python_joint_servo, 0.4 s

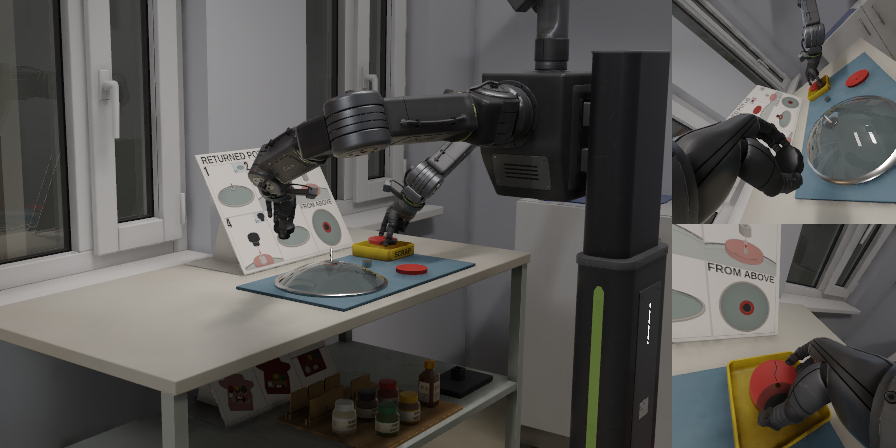R joints 90 36 -125 108 32 -69 150, 549 -163 51, 27 26 -93, 70 -71 1, 44, tips 13 2 105, 13 78 106, 5 38 52, -8 35 47, -18 35 43. L joints 102 83 -121 108 141 -31 -75, 476 292 156, 24 -24 -94, -46 82 -33, 34, tips 13 -17 104, 18 -63 105, 4 -64 105, -10 -58 103, -23 -59 92. Torso joints 675. Base. Camera -732 1701 494, 60 -78 -18, -79 -61 0
right.servo_j([1.577, 0.632, -2.186, 1.879, 0.552, -1.198, 2.621])
right.gripper.move(0.044)
right.move_thumb(0.013, 0.002, 0.105)
right.move_index(0.013, 0.078, 0.106)
right.move_middle(0.005, 0.038, 0.052)
right.move_ring(-0.008, 0.035, 0.047)
right.move_little(-0.018, 0.035, 0.043)
left.servo_j([1.786, 1.442, -2.119, 1.878, 2.463, -0.535, -1.317])
left.gripper.move(0.034)
left.move_thumb(0.013, -0.017, 0.104)
left.move_index(0.018, -0.063, 0.105)
left.move_middle(0.004, -0.064, 0.105)
left.move_ring(-0.010, -0.058, 0.103)
left.move_little(-0.023, -0.059, 0.092)
torso.move(0.675)
base.move(0.000, 0.000, 0.000)

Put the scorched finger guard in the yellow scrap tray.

right.servo_j([1.480, 0.629, -2.146, 1.825, 0.488, -1.193, 2.617])
right.gripper.move(0.028)
right.move_thumb(0.014, 0.023, 0.104)
right.move_index(0.013, 0.058, 0.106)
right.move_ring(-0.008, 0.036, 0.046)
right.move_little(-0.018, 0.035, 0.042)
left.servo_j([1.785, 1.442, -2.119, 1.877, 2.465, -0.535, -1.320])
left.gripper.move(0.019)
left.move_thumb(0.013, -0.031, 0.101)
left.move_index(0.017, -0.055, 0.104)
left.move_middle(0.004, -0.059, 0.104)
